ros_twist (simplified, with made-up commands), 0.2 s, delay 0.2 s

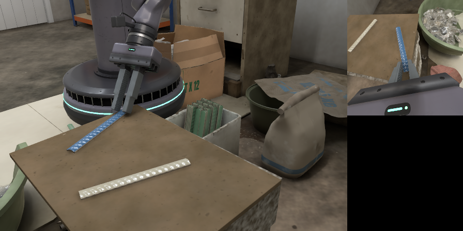R 352 -237 326, 21 -58 -79, -94 -35 0, 19. Camera 935 -593 653, -66 58 -47, 67 74 -4

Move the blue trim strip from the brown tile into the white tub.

twist: {linear: {x: 0.033, y: 0.004, z: 0.099}, angular: {x: 0.23, y: 0.13, z: 0.05}}
gripper: {position: 0.000}
